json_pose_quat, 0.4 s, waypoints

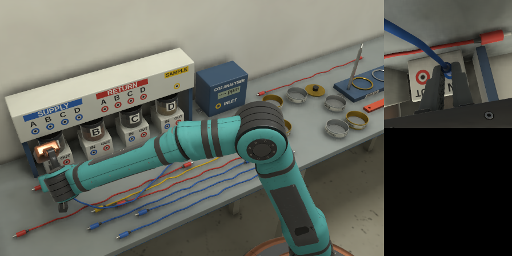R 534 704 43, 79 11 -60, -14 99 0, 11. Camera -466 633 1056, 69 -27 -67, -36 -93 1
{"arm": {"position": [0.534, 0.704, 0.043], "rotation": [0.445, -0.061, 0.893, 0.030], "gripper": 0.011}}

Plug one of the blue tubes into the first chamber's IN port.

{"arm": {"position": [0.543, 0.706, 0.042], "gripper": 0.000}}
